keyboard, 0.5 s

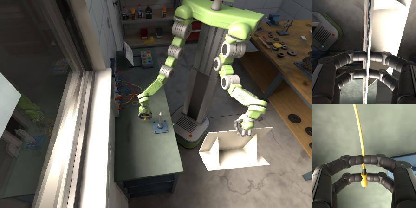R -98 1196 818, -1 100 0, 100 1 -6, 0, tips 18 -6 129, 18 5 129, -18 11 128, -18 -10 128. L 529 956 545, 0 100 -1, 9 -1 -100, 0, tips 18 13 129, 18 -2 128, -18 -2 129, -18 13 129. Base. Camera 1250, -1 78 63, 100 1 0

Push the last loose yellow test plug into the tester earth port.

R> a23 r64 w68 k1 e12
